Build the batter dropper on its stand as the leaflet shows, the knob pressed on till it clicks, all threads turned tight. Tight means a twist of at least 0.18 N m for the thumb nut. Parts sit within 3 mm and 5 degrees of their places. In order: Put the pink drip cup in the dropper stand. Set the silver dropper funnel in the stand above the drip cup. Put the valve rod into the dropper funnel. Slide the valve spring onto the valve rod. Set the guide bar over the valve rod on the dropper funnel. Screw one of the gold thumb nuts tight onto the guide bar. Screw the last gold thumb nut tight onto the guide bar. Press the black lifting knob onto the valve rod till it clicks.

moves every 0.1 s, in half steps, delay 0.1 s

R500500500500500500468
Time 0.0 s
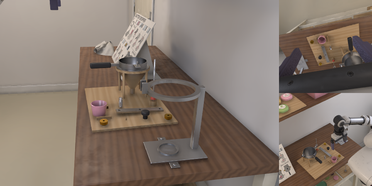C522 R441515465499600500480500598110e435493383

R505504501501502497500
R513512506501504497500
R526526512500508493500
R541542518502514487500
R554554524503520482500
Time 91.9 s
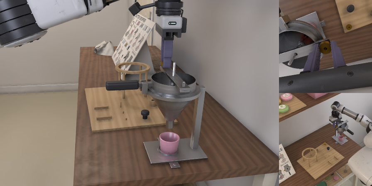C522 R522547425500600500502500600023e447512382

R500500500502610499500
R500500500502610499500
R500500500502610499500
R500500500502612499500
R501500502503612498500
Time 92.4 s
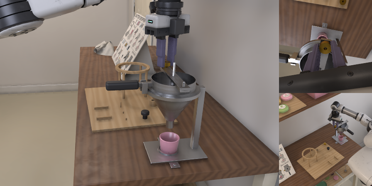C522 R522547425499600499587501549023e445508383

R501500502503610498500e488472503
R501500502502610499500
R500500500502610499500e497496499
R500500500502610499500
R500500500502610499500e497496499
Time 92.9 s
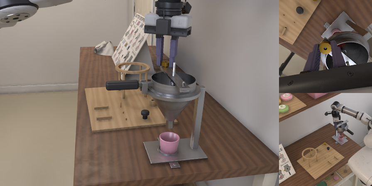C522 R522547425499600500586500449023e443503384

R500500500500612500500e501506497
R500500500500612500500
R500500500502610499500e499500498
R500500500502610499500e501506497
R500500500502610499500
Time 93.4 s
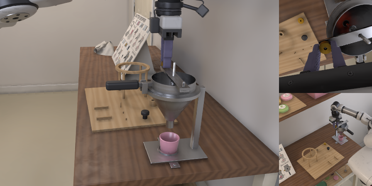C522 R522547425500600500499500400023e443502384

R500500500502604499500e502504499
R500500500500566500500
R499500503500526500500
hold
hold
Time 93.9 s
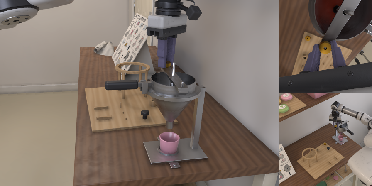C522 R522547425500600499435500424024e443503384

R501500502503502501520
hold
R501500502500502500500
hold
hold
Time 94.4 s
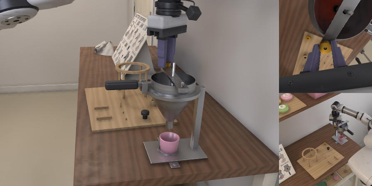C522 R522547425500600500435500424031e443503384

hold
hold
R498494501
R496490505500496500500
R488496514500490500500
R481508527500484500500
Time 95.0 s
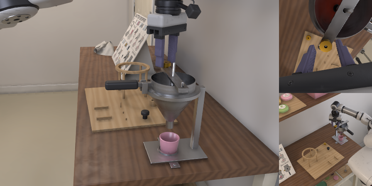C522 R522546426500600500436500423044e443502384

R476528542500478500500e502518492
R474544555500470500500
R485558565500466500500
R497562569500464500500
R510564571500462500500
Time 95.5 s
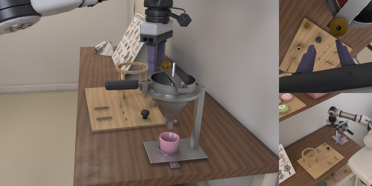C522 R517555438500600500454500411044e445507384

R518564569500462500500
R525566557500464500500
R527568542500464500500
R532572518500464500500
R535574500502464499500
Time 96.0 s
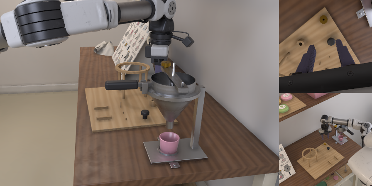C522 R522573454500600499488499401044e457517392

R531568486500468500500
R529558483500474500500
R521542485500482500500
R513526490501488497500
R504512495
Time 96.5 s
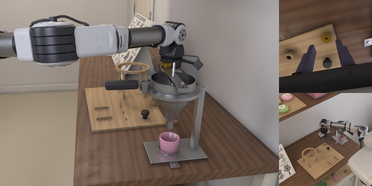C522 R530590452499600500515500401044e461527394

R501502497500498500500
hold
hold
R500506500
R498514501
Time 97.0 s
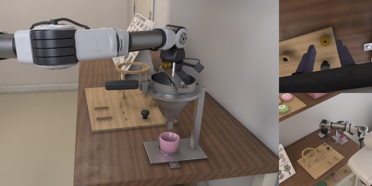C522 R530591451500600500519500402044e461528394

R498524501
R498530501
R498532501
R500528500
R500518500
